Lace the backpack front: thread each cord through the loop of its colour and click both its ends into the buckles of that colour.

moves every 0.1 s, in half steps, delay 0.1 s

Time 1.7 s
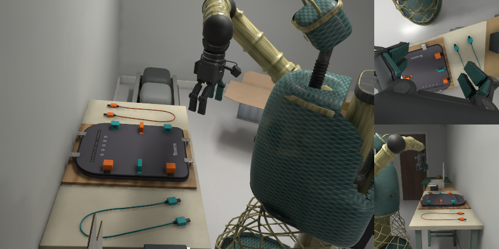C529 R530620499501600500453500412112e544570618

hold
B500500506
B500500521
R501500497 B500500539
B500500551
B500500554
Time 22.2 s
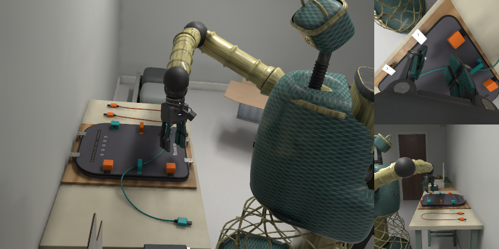C529 R511670511506599490424498435050e519606632

R514504368504452507500
R515504370504452507500
R514504368504452507500
R514506368504452507500
R513508374502454506500
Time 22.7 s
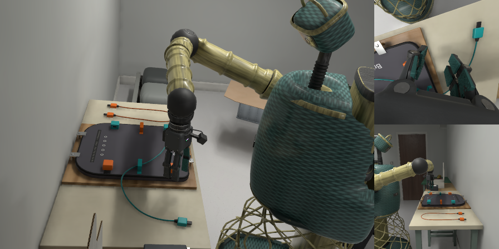C529 R515671475504600498461499408050e511606592

R512524388502458506500
R509540405500464504500
R506546435500478504500
R503540463498488504500
R499522487
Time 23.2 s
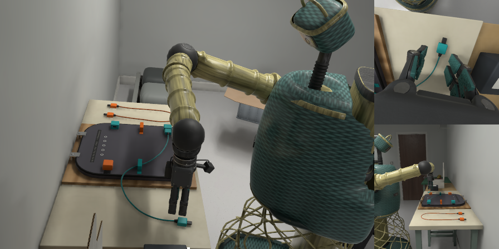C529 R518680449501600501492501400050e511612568

R499506498498498501500
hold
hold
R498500501
hold
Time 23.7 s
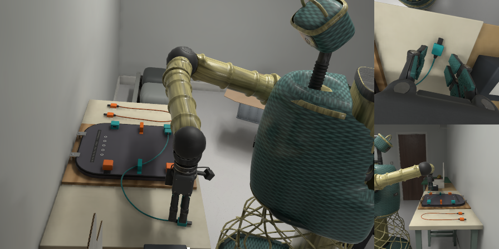C529 R518682448500600500494500400050e511612568

R498500501
R499500503
hold
R498500501
hold
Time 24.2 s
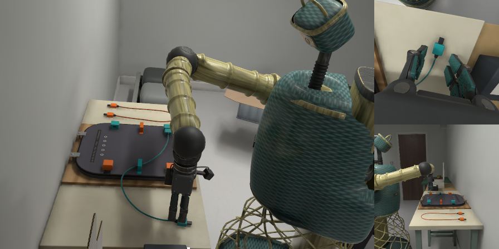C529 R517682449500600500494500400050e511612569

R500500500
R500508500499500503488
R500522500501500509500
R500532500501500513500
R500530500501500513500
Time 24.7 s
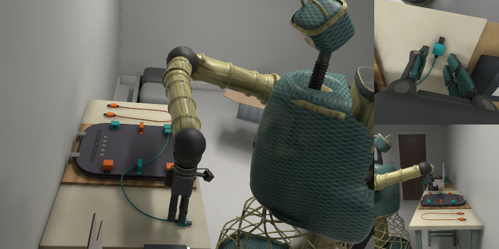C529 R517685449496600500494500400039e511612568

R500522500501500509500
R500514500
R500506500500500500472
R500502500500500500500
hold
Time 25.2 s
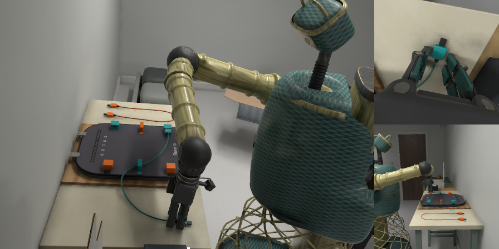C529 R517690449490600500494500400025e511611567

hold
hold
hold
R501486502500504500500
R502462503500514500500
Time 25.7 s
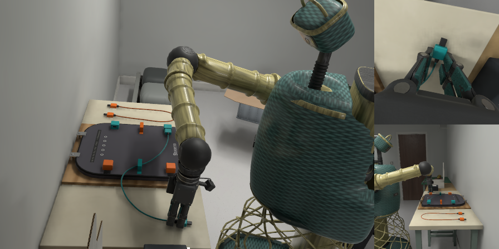C529 R517688449490600501491500400025e511611567

R497434507500528500500
R487412513500544500500
R472408523500562500500
R453418534500578500500
R438432541500588500500
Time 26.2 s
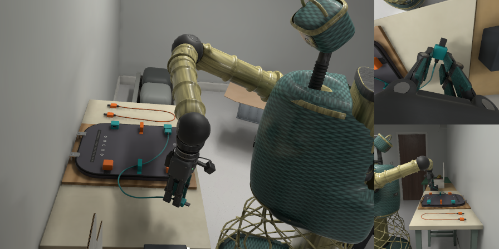C529 R511667454492600505447500415025e515598571

R432442543500590500500
R431444544500592500500
R433444544500590500500
R433444544500590500500
R431446544500590500500
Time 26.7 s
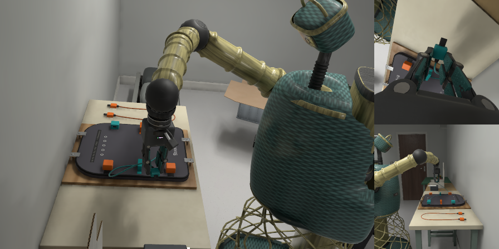C529 R490650467500600509400501494025e519587578

R432446545501590502500
R433448544501590502500
R437452549500590500500
R441458556500592500500
R446466565501592502500
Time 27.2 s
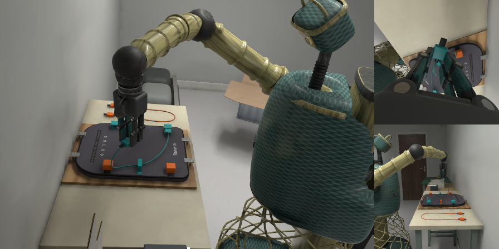C529 R474638479507599507425501566025e523578584

R455476571501590502500
R461484577500590500500
R467492582500590500500
R471502585500590500500
R472512586500590500500
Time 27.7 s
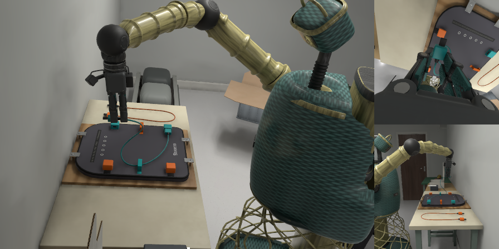C529 R463635503510599499511500599025e528571599

R474528587500590500500
R477544583500590500500
R479560579500590500500
R482576577500590500500
R485590573500586500500
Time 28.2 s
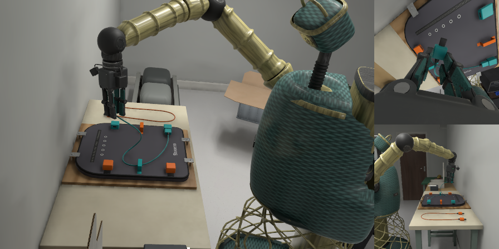C529 R457649523507599492577500564025e534567614

R485598571500584500500
R487588562503570501500
R493570552503548501500
R494558544501530502500
R494550539500518500500e499506513
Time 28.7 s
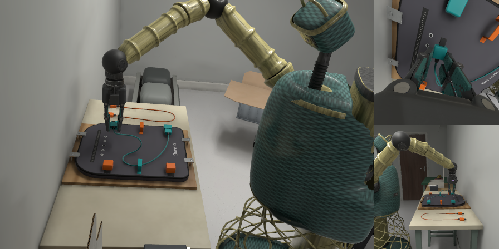C529 R454673541501599490599500511025e536567620

R496544535500508500500
R496538531
R499526522
R501512509
R501502502
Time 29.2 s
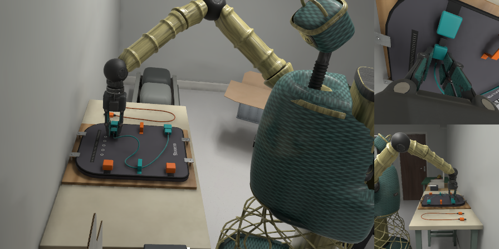C529 R454680547501599489600500509025e535569624

hold
hold
hold
hold
R502498496
hold
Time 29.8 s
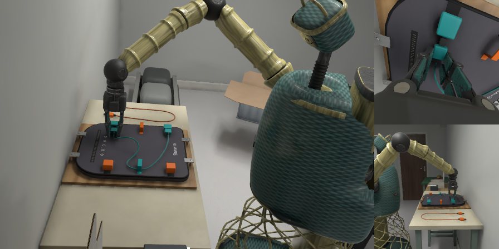C529 R454680547501599490600500509025e535569623

hold
R500500500
hold
R500500500500502500500
R498500501500504500500
R498500504500506500500
R500500507
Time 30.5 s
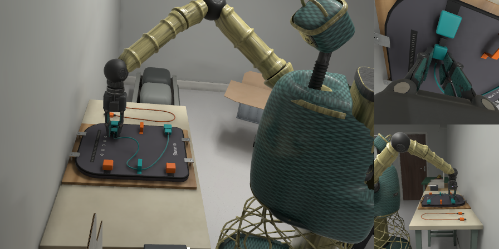C529 R453680547501599490600500506025e535569623

R499500510
R499500510
R499500510
R500500512
R501500516502502499500
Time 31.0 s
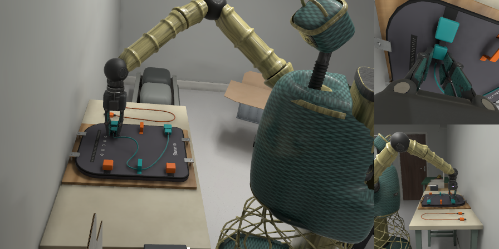C529 R453680548500599489600500506025e536569625

R500500519
R501500516
R500500519
R501502523
R501502523
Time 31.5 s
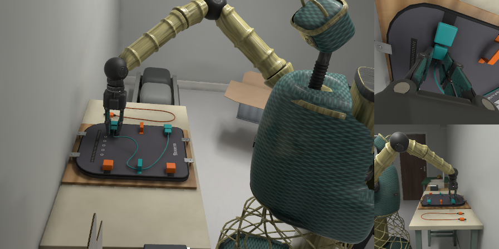C529 R453680550501599489600500506025e536569627

R501502521
R500502514
R501502509
R502502506
R501502502
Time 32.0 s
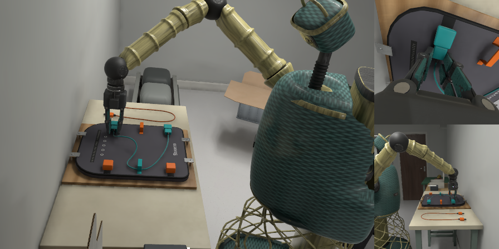C529 R453680551500599489600500506025e536569627

R503502498
R502500496
R503500493
hold
hold
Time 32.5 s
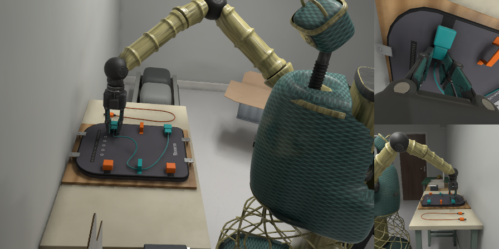C529 R453680551500600490600500506025e536569626

R502500496500502500517
R503496498
R502474496
R500450500499498498508
R498442527500482500500
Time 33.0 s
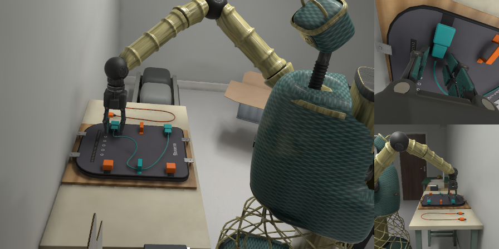C529 R453676550501600490600500506045e538567626

R498454560500462500500
R496472588499436498500
R495490600499416498500
R494502599499406498500
R498506594499404498500
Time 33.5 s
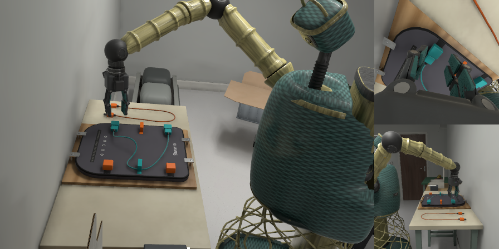C529 R452668570506599491583500556050e541576646

R496510592501402497500
R495516590502406499500
R496534583500418500500
R496552576500432500500
R496556554502458499500
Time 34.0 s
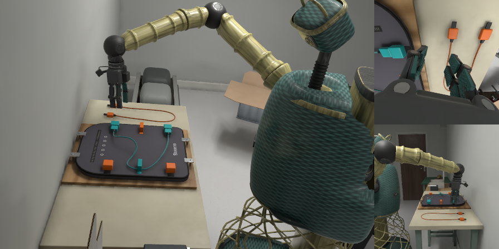C529 R451674595511599498513501599050e542590662

R497546533502480499500
R499524513
R502508503500498500500
hold
hold
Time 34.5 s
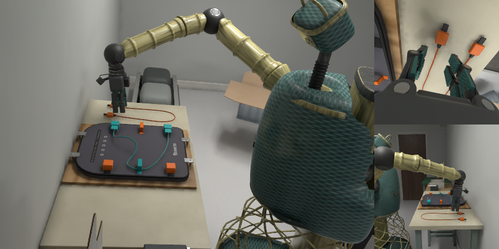C529 R451682601512599500497500600050e542594664

R499516498500500500480
R501532497
R502536499
R502530499
R501518497
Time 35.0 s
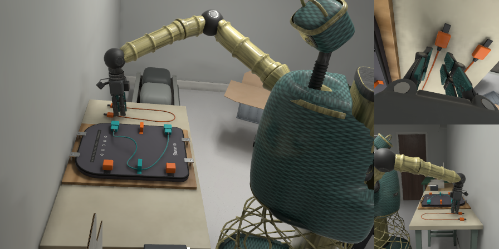C529 R451688601512599500497500600030e541596664

R501510497500500500470
hold
hold
hold
R502494499
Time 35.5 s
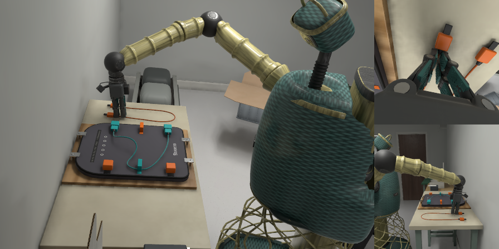C529 R451690601512599500497500600008e540597664

R507472496
R514446489501500497500
R529418479501500494500
R545408470501498490500
R570426458502498485500
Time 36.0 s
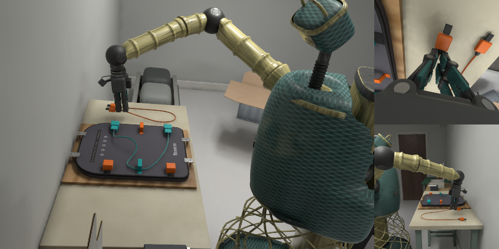C529 R456677597515599500497500600008e544589663

R591458445502498480500
R602480441501496478500
R606492440499496477500
R608496439501496476500
R605498438501496476500
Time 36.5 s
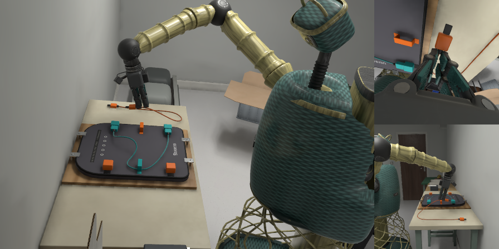C529 R484668581534594503493499600008e548581661

R584510435501498478500
R559522437500498481500
R528534447499498487500
R502534461500500493500
R494522480
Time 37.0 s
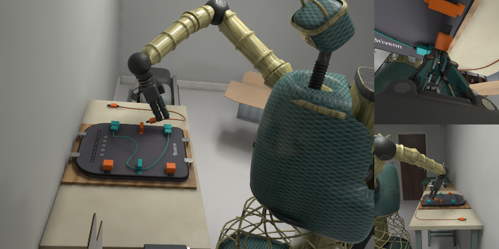C529 R497673568546589504491500600008e541583654

hold
hold
hold
R486506497499500506500
R472514494500500514500
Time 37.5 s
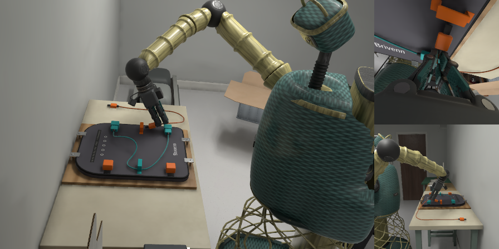C529 R496675566546589504492500600008e540583653

R471520495498500527500
R472522496497500540500
R473516498497500540500
R475512497496500535500
R482510497497500521500
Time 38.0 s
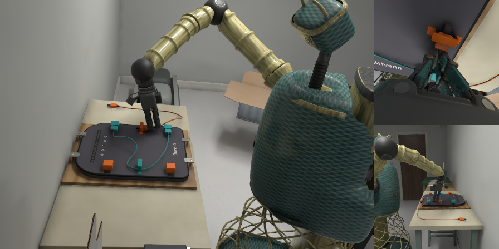C529 R488680565516599502492500600008e544579655

R493504500499500510538
hold
hold
hold
R500496500
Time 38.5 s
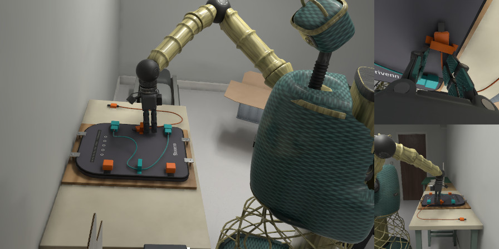C529 R487681565512599501492500600046e545578655

R502480499
R503462498
R504458500
R500464500500498500497
R478482495499490503500e494506499
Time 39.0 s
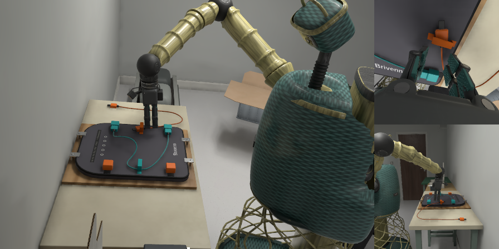C529 R487674565512599501492500600046e548575656

R454498487497482507500
R429508481497472511500
R417508477497464514500
R432506479497470511500
R453504485498480508500
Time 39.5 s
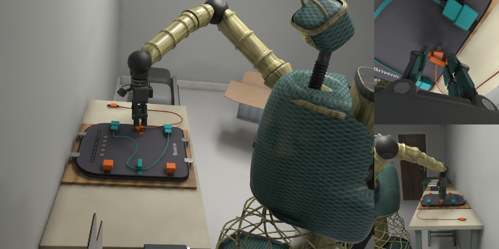C529 R470674560503600500467501594043e540581651

R475502494499490506500
hold
R500500500499498503500
hold
hold
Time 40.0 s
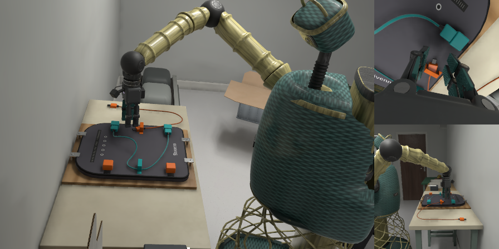C529 R467674559500600500462500592043e539583650

R501516497500502500483
R498532497
R496536498
R497530499
R500520500
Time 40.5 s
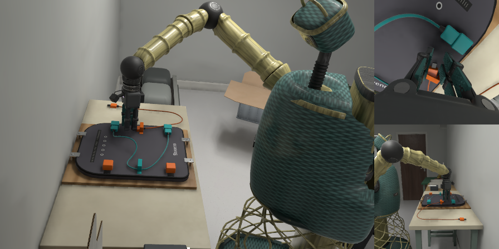C529 R466680559500600500463500593026e537585650

R502510499500502500474
hold
R500500500
hold
R498498501499498503500
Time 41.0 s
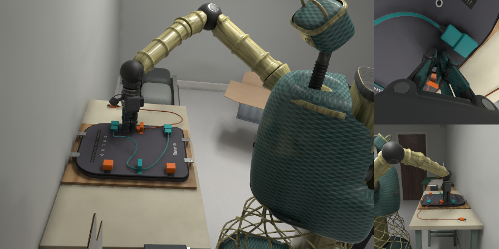C529 R467682559500600500463500593011e536586650

R496490500493492519500
R494480499485484536500
R496474490480464536500
R494474480482446528500
R492484465491434513500
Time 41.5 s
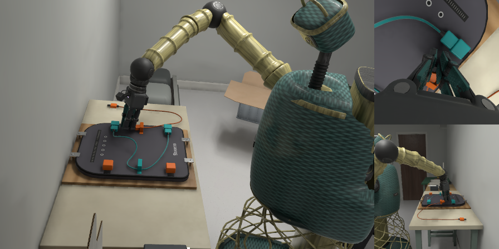C529 R465678558480597487446500584011e543587661

R491488451503430501500
R486492436510430494500
R478494424514434491500
R469502409516444492500
R458508396518456495500
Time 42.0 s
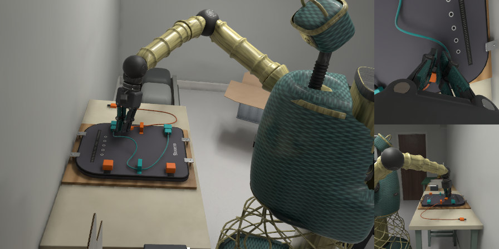C529 R461675542493598482407500536011e529596646

R456510393519464497500
R460512400518468498500
R474514414513470499500
R486516429510472501500
R495516447508476502500
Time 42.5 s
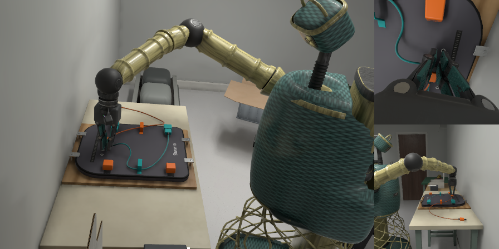C529 R452679516501600496400501503011e516600615

R499516458506480501500
R502512477503490501500
R501506494501496502535
hold
hold
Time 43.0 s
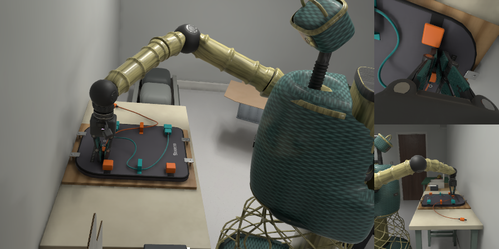C529 R451682508500600500400500491032e514601609

hold
hold
hold
hold
R500484512507504500500
R499468529516506499491
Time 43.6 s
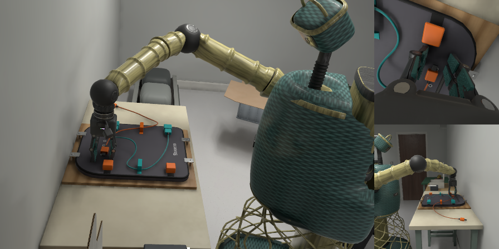C529 R451681509500600502400500492046e514600608

R498468549527508502500
R496482561534510502500
R496502550529508501500
R498518527519504500500
R499520510
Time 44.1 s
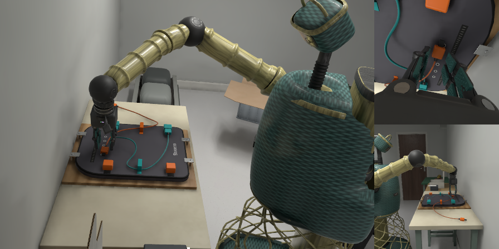C529 R451678521500597525400500499037e517593603

R499512503503502501473
hold
hold
hold
R503498498497498499500
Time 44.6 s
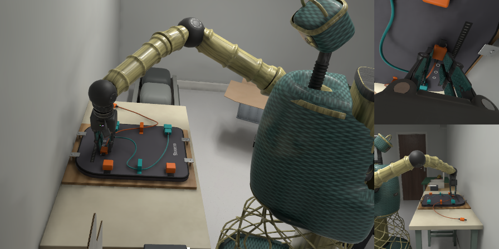C529 R451680521500597526400500499025e516593603

R511494484485492498500
R519492469473486498500
R524496463478488499500
R526500462
R517502475
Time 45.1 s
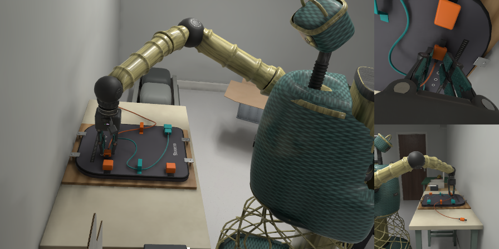C529 R456679514499599512400500491025e516595608

hold
hold
R500500500
hold
R501500497
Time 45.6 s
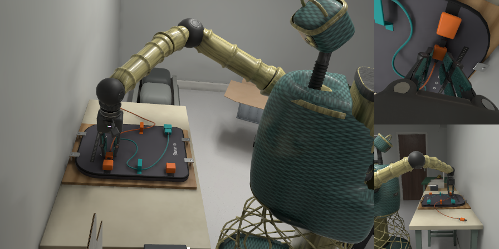C529 R456679513499599512400500492025e516595608

hold
hold
R501500497
R501502494
R500502493
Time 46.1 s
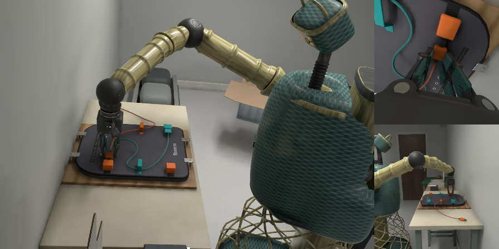C529 R456679512499599512400500492025e516595607

R501500490
R503500489
R501500487
R501500487498500501500
R501500483
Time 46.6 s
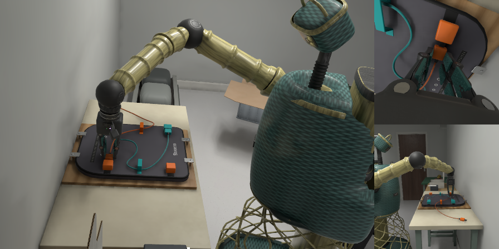C529 R456679511499599512400500492025e516595605

R502500480
R502500480
R501500478
R503500475
R504500472
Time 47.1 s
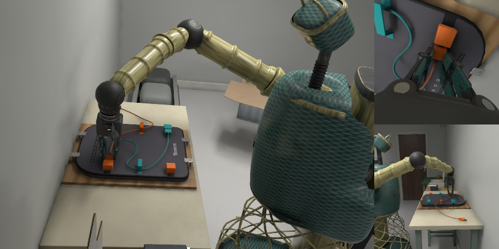C529 R457679509499599514400500492025e516595602

R502500473
hold
R501500483
R500500488
R500500493
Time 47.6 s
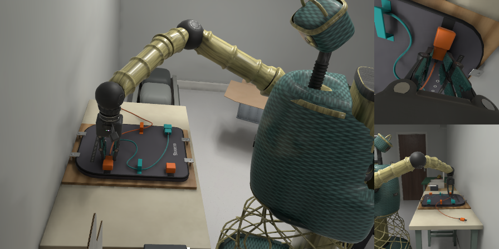C529 R457679508499599514400500491025e515595602

R501500497
R499500503
hold
hold
R500500500498500501517
